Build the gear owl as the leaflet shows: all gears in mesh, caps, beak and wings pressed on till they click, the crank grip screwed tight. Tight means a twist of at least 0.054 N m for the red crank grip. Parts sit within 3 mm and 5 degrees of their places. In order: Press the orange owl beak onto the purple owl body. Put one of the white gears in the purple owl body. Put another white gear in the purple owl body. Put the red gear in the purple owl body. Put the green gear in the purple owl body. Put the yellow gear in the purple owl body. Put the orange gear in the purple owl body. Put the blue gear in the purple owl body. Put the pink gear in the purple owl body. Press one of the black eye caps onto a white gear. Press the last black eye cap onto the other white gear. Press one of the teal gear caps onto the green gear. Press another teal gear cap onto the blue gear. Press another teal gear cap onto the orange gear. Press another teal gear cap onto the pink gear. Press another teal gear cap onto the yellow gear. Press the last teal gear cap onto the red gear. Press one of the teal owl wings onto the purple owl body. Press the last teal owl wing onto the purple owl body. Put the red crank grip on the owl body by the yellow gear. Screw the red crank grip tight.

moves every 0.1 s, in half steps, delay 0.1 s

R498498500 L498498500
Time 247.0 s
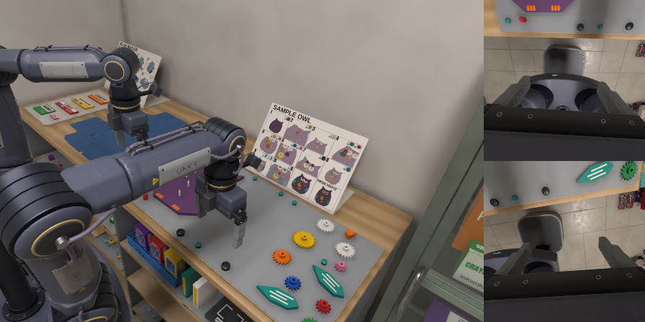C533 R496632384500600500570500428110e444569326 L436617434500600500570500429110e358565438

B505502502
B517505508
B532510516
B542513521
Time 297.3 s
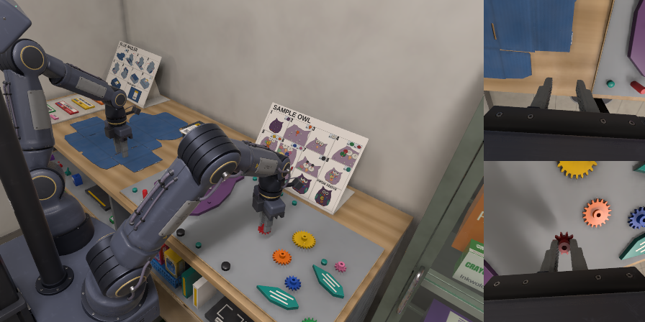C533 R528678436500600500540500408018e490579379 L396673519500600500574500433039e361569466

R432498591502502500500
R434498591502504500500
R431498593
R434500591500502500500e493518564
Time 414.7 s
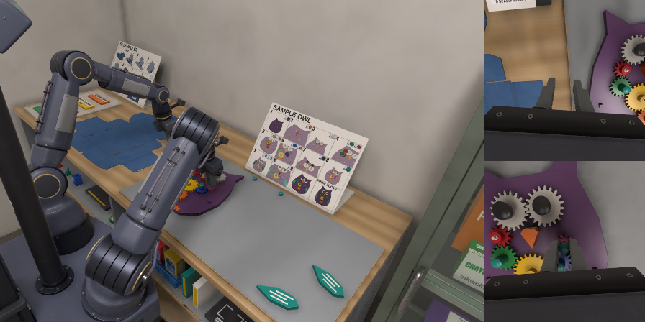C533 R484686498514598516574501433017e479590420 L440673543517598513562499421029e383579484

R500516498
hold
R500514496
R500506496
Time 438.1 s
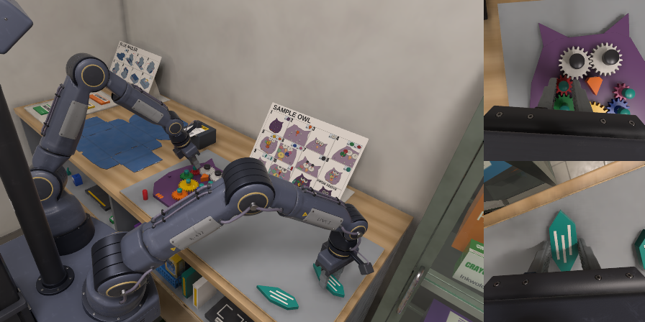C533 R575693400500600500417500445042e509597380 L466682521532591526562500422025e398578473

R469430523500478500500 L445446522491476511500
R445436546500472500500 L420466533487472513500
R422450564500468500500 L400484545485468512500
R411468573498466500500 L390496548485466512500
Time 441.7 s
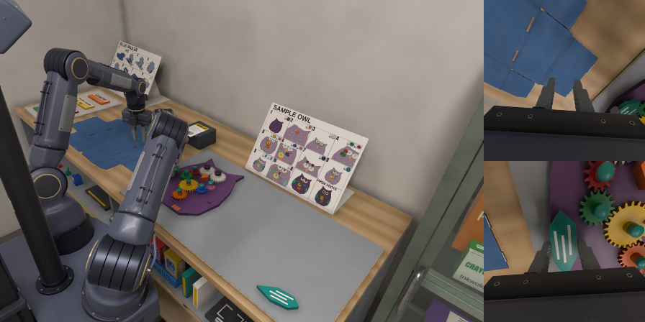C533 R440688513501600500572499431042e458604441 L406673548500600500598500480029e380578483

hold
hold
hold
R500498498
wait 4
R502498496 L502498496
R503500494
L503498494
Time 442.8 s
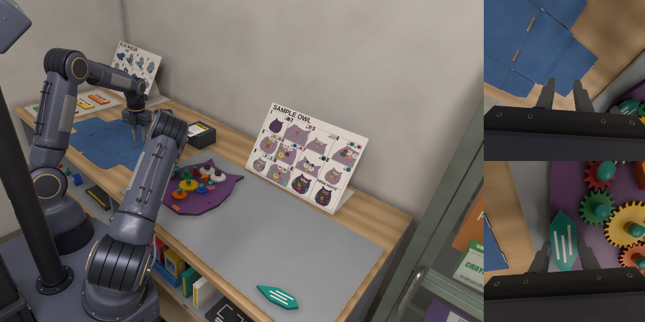C533 R440689513501600500572499431042e458604441 L406673548500600500598500480029e380578483

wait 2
L500498498
R500498496
R499498494
R499500494500502502500
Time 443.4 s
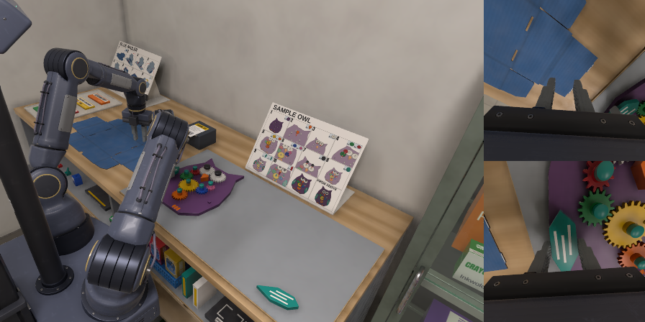C533 R440689513501600500572499431042e458603441 L406673548500600500598500480029e381578483

R498502496
R500506498
R500510498e506508503
R500514496e508510505
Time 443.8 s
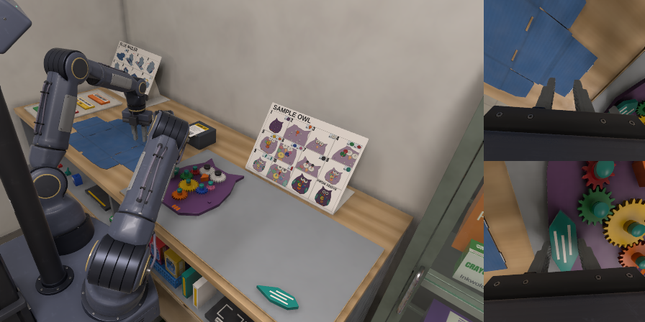C533 R440690512500600500572500430042e459604441 L406673548500600500598500480029e381578483

R500516496
R500516498
R500520498
R500522498
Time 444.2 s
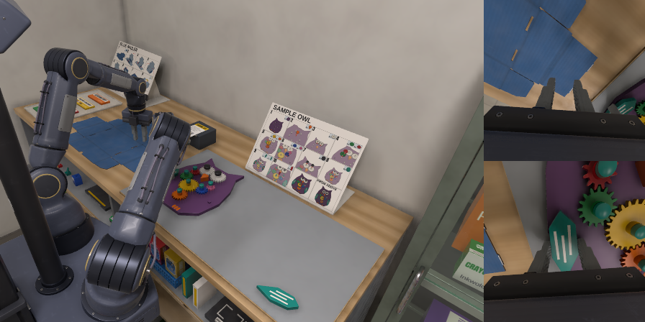C533 R440691512500600500572500430042e459605442 L406673547500600500598500480029e381578483

R500522496
R500516496
R500502496
R500496496
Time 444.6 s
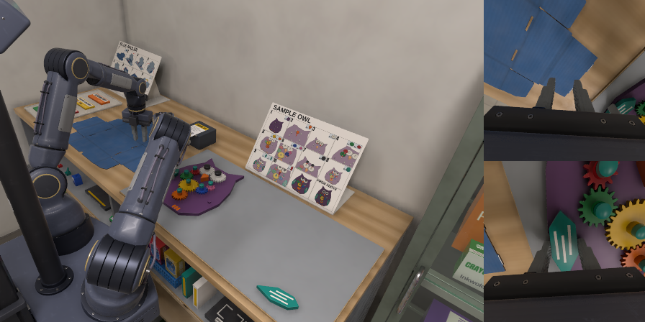C533 R440691512499600500572500430042e460605442 L406673548500600500598500480029e381578483

R500494496
hold
hold
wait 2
R500494498500500500510
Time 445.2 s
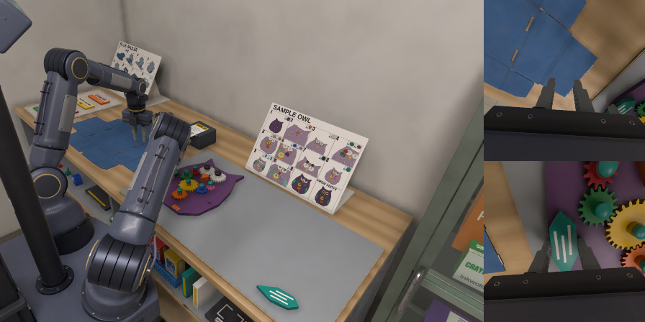C533 R440691512499600500572500430042e460604441 L406673548500600500598500480029e380578483

R500494498500500500509
hold
hold
hold
hold
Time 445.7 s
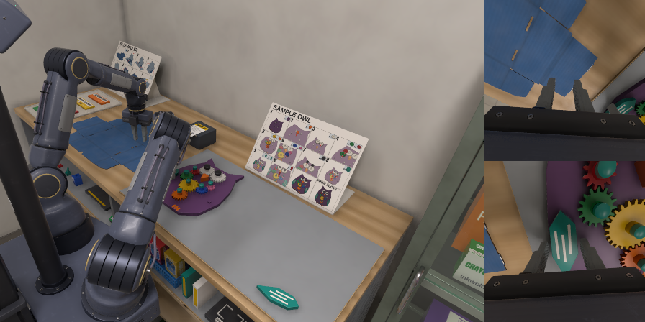C533 R440691512499600500572500430051e460604441 L406673548500600500598500480029e380577483

R500494496
R500478496
R505462489502502500504
R517454474502508500500
R536462452500516500500
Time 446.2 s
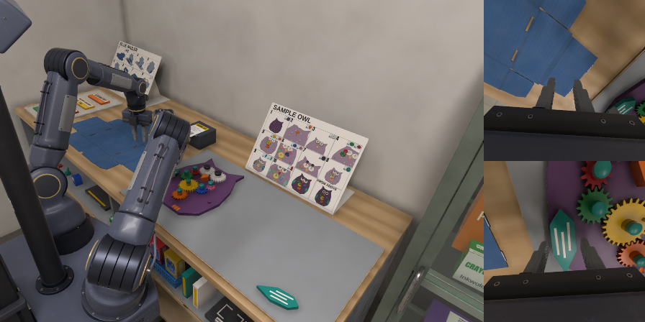C533 R440687512499600500571500430051e460602440 L406673548500600500598500480029e381578483

R554478430500522500500
R564492415500524500500
R571498407500526500500
R569498407498526500500e544458430
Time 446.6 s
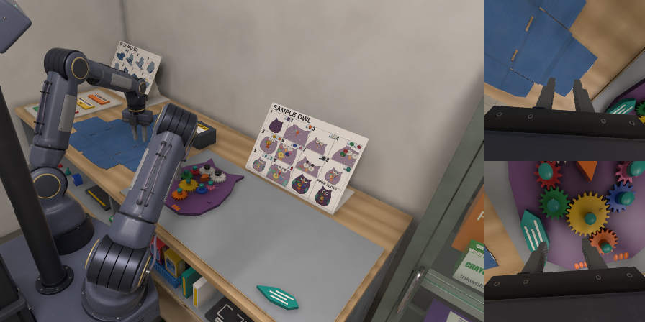C533 R450682499500600501561501421055e467591429 L406673548500600500598500480029e381578483

R568498409498526500500e540464430
R568498409500526500500
R571500405500528500500
R569498405498528500500
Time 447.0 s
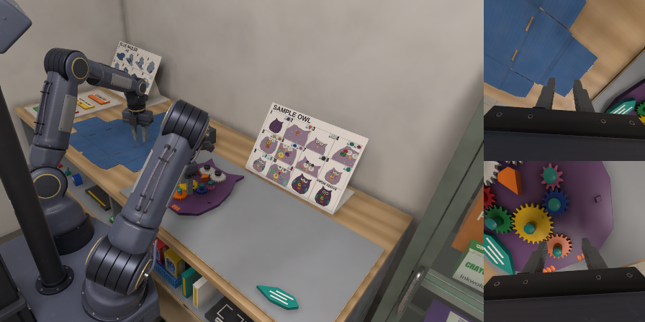C533 R464682481500600501545501411055e475583414 L406673548500600500598500480029e381578483

R569498407498526500500
R568498411500526500500
R568500409500526500500
R571500407498526500500
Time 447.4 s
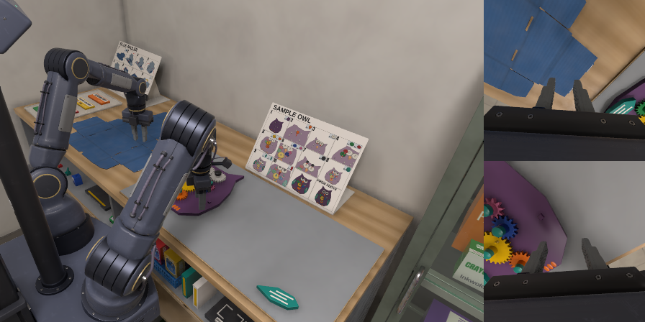C533 R479682462500600501527501404055e478577398 L406673548500600500598500480029e381578483

R568498409498526500500
R568498409500526500500
R569500407500526500500
R569500407500526500500
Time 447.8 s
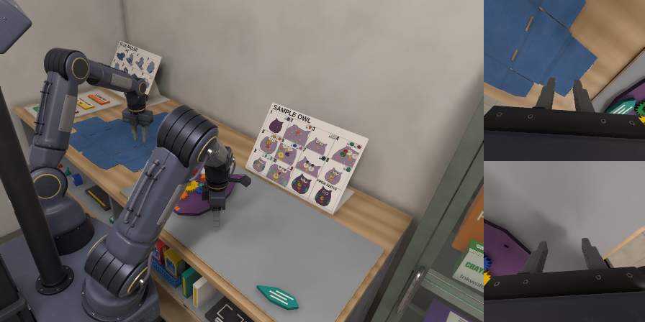C533 R493682444499600500509500400055e479574384 L406673548500600500598500480029e381578483

R568498409498526500500
R566498411498526500500
R568500409500526500500
R566500411500526498500
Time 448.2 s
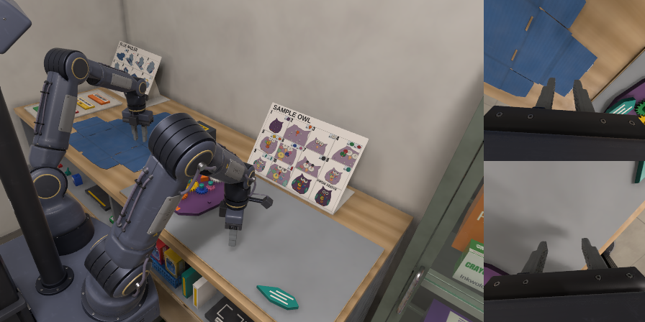C533 R508682425499600500490500401055e479572373 L406673548500600500598500480029e381578483

R571498407500526498500
R568498409498526500500
R568498409498526500500
R568502411500526500500
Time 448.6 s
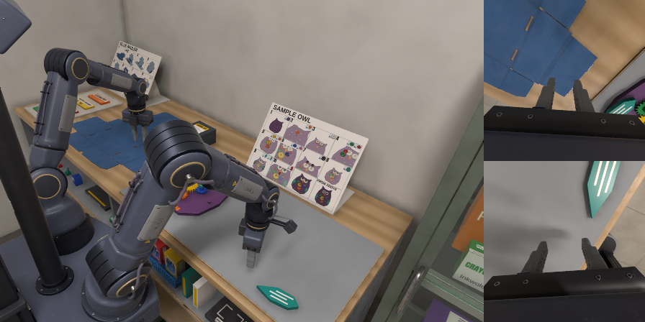C533 R522682406499600501471500404055e478572366 L406673547500600500598500480029e381578483

R566506409500526500500
R557516422500524500500
R538530448498518498500
R519534472498512498500
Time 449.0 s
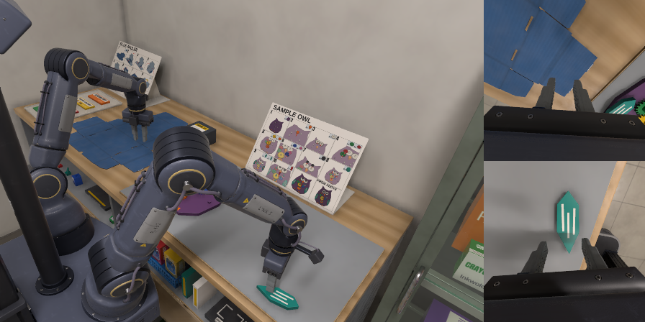C533 R535684389499600501454500411055e481574364 L406673547500600500598500480029e381578483

R507524489
R500510496
R498502500
hold
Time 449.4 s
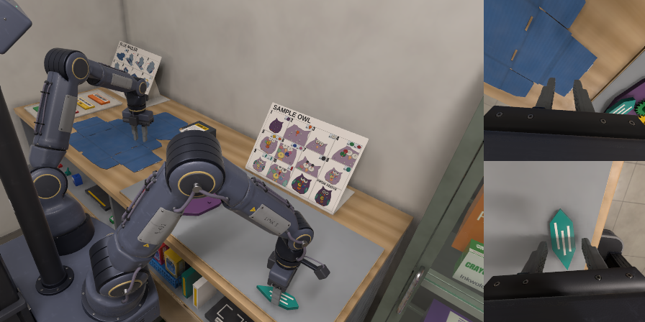C533 R538689385500600500450500414055e485576366 L406673547500600500598500480029e381578483

hold
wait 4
R498498502
hold
hold
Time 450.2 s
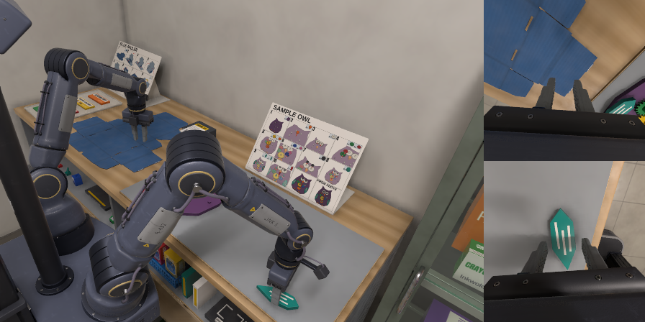C533 R538689386500600500450500414055e485576366 L406673547500600500598500480029e381578483

hold
R498516500
R498532500
R500532500
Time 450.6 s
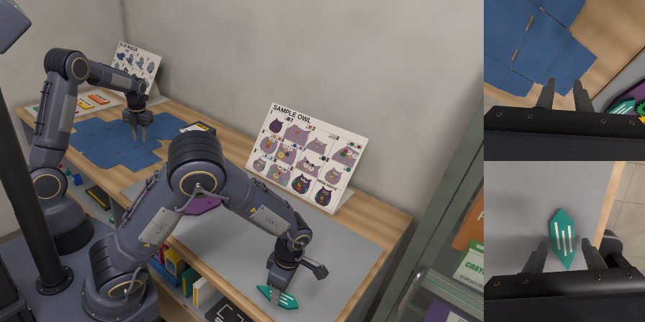C533 R538691386500600500450500414055e486576366 L406673547500600500598500480029e381578483

R498520498502500500500
R498508498
hold
hold
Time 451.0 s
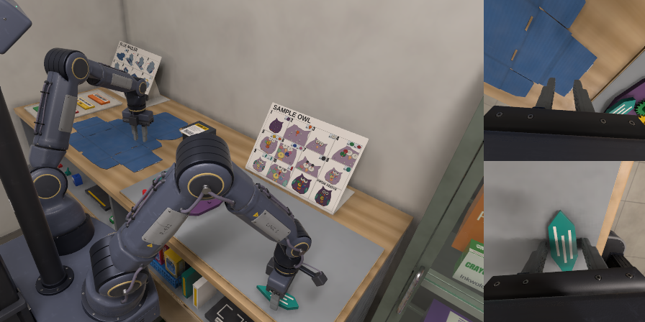C533 R538695386500600501450501414055e489578367 L406673547500600500598500480029e381578483

R498498500500500500460
R498498500500500500460
R498498500500500500460
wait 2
R498498498500500500460
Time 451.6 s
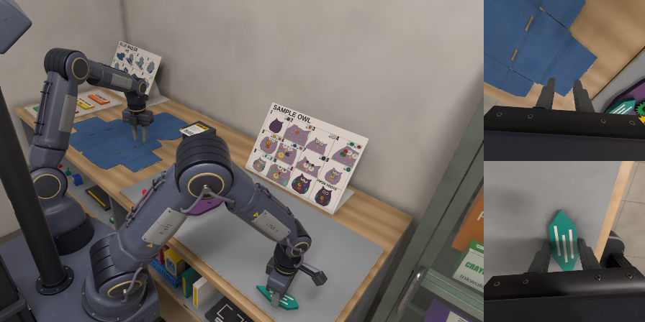C533 R538695386500600501450500414043e489578367 L406673547500600500598500480029e381578483

R498496498500500500490 L498498496
R498488498500500500490 L504500482
R498476500500498500490 L508500463
R495456508500490500500 L517502434
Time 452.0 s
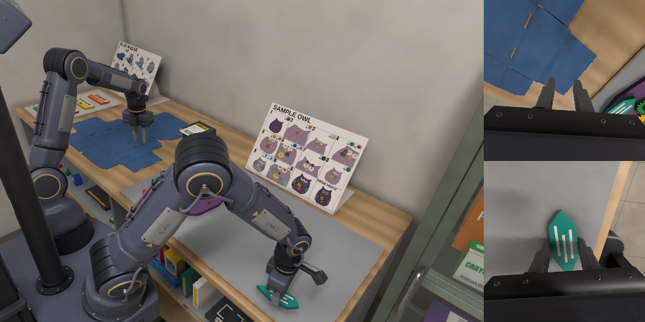C533 R538694386499600501450500414042e488578367 L407673545500600500598500480029e380577482

R488442519500478498500 L525504406
R473446541500470498500 L530506391
R459458564500466500500 L531506387
R451476577500464502500 L530506389
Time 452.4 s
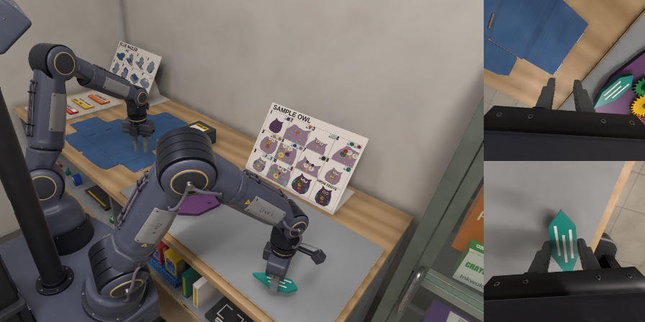C533 R535683392500600501464501407042e482574364 L412674526500600501598500480029e377572474

R448486585500462500500 L533506385
R446496585500462500500 L531506385
R446498585500462500500e508502517 L531506387
R449498583500464500500 L530508389
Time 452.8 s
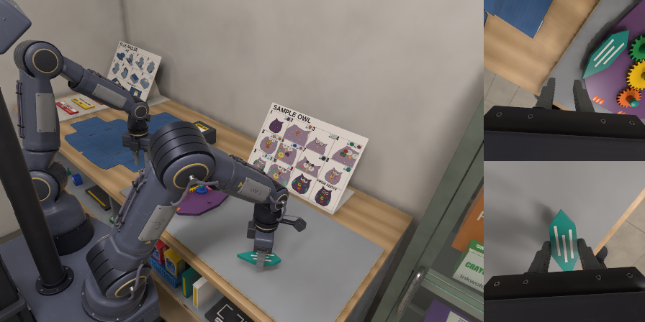C533 R524681409500600500490500400042e479573367 L419676503500600501598500480029e372568465

R446500585502464500500 L530512391
R446500587502462500500 L521524416
R446498585500462500500 L512532447
R448498585500464500500 L507526477
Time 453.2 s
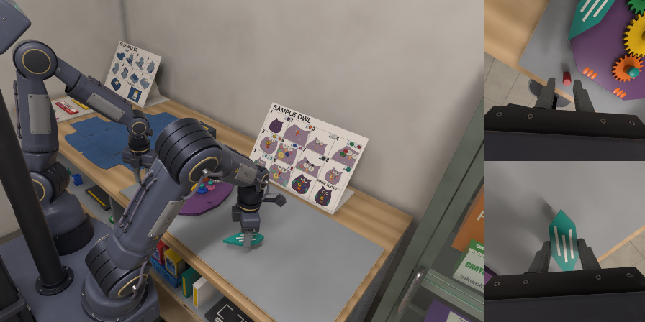C533 R514681427500600500517500401042e482574372 L425680484500600501598501480029e373567460

R449498583500464500500 L503514490
R449498583502464500500
R447498583502464500500
R447498583502462500500
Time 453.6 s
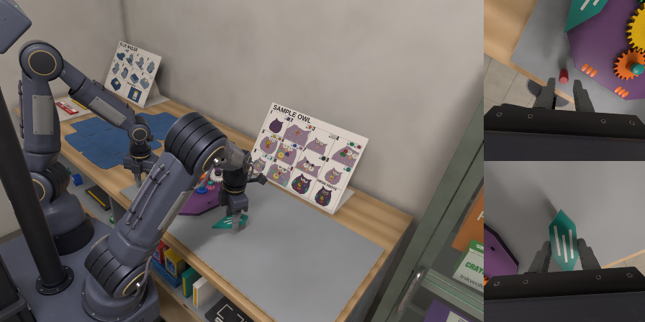C533 R503681444500600500542500409042e484576382 L426683482500600500598500480029e377567460

R446498585500462500500 L498500500
R448498585500464500500
R448500585500464500500
R449506583502462500500
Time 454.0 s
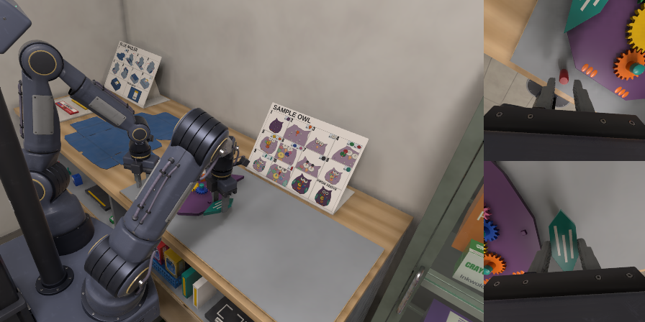C533 R492681462500600500564500424042e484579395 L426683482500600500598500480029e377567460

R451514577502464500500
R468528551502476500500
R485538525502486500500
R495530506 L498498498
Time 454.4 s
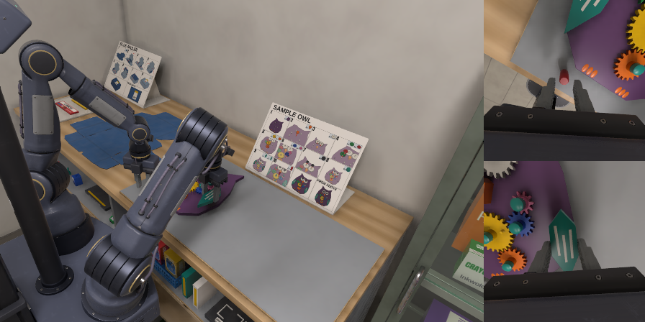C533 R484685475499600500579501439042e484585407 L426683482500600500598500480029e377567460

R498514500
R498504498
hold
hold
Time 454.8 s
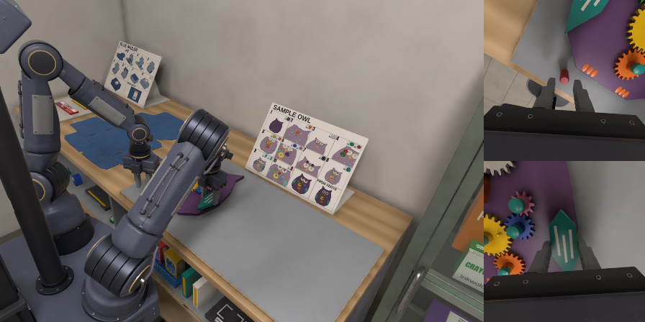C533 R484689476499600501580501440042e485586410 L425683482500600500598500480029e376567460

hold
hold
hold
R500498498
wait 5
L498500500
hold
hold
hold
R498500498498500500500
R496502496498502500500
R496504496
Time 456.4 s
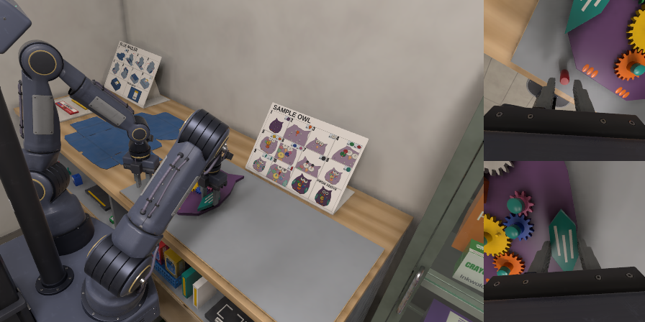C533 R484689475499600500580500440042e485586410 L425683482500600500598500480029e376567460

R498504498
R498508498
R500512498
R498516498
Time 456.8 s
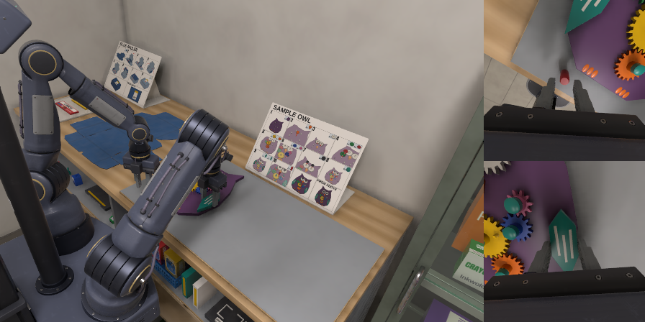C533 R484690475499600500580500440042e485587411 L425683482500600500598500480029e376567460

R498516500
R498520500
R498524500
hold
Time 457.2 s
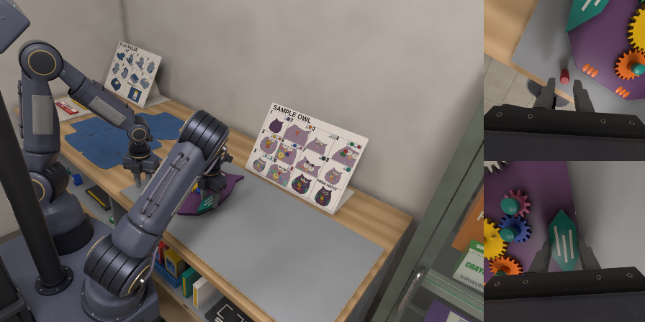C533 R484691475499600500580500439042e485587411 L425683482500600500598500480029e377567460

R498520498
R498510498
R498498498
R498496498
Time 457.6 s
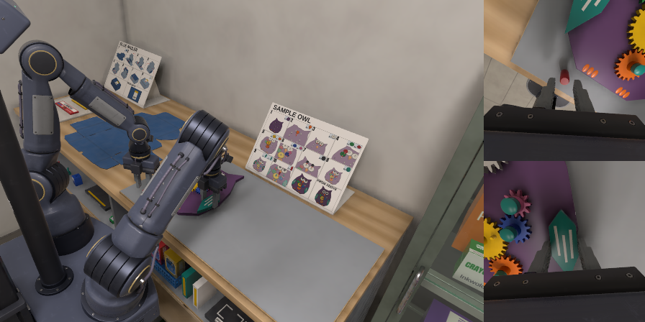C533 R484691475499600500580500440042e485588411 L425683482500600500598500480029e377567460

R498494500
hold
hold
hold
L498516498500500498500
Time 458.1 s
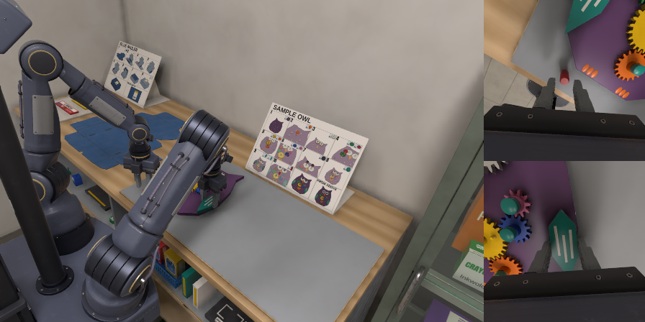C533 R484691475499600499580500440042e485587411 L425683482500600500598500480029e376567460

L498532496
L498532496
R498496500500500500510 L498520498500500500471
R498496500500500500509 L498508498
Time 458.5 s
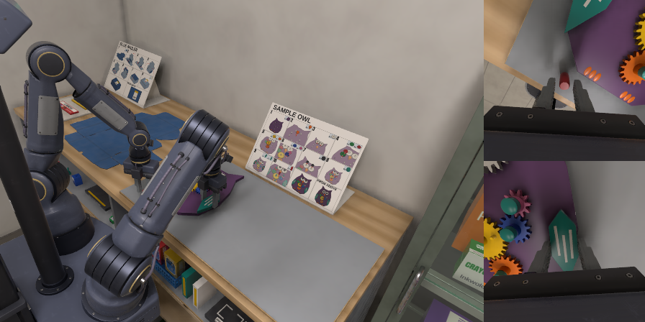C533 R484691475499600499580500440042e485587411 L425688482500600500598500480029e380568461

hold
hold
hold
hold
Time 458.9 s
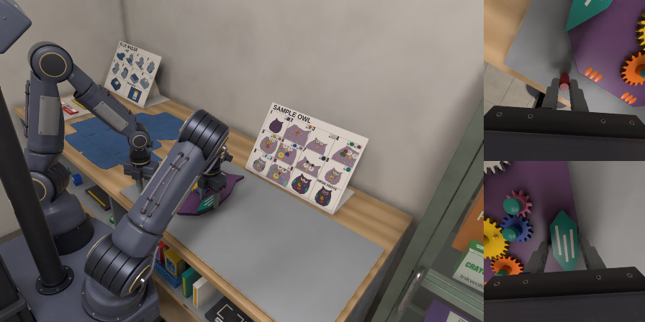C533 R484691475499600500580500440052e485587411 L425689482500600500598500480017e382568461

R500498496 L500498498
R500484496 L500484498
R500468496 L500468500500496500500
R505446492e501484472 L504450500500478498500
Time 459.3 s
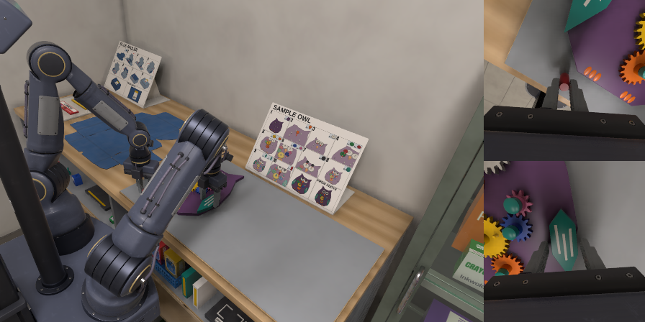C533 R484689475499600499580500439051e484587411 L425687482500600500598500480016e381568461

R516434484 L512440503500456500500
R538434464 L527442507500440500500
R561444444 L545452513500432500500
R574464432 L559466517500430500500
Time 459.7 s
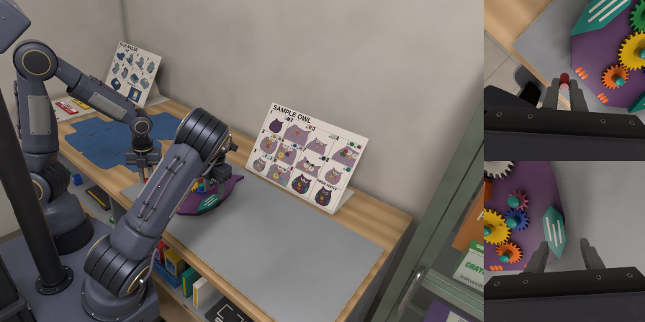C533 R489677470499600500580500440051e485582403 L429676483501600500599499512016e375566458

R581482426 L564478519500428500500
R578496428498500498500 L566488521500428500500
R574498432 L568494522500428500500
R556498448 L566498521500430500500
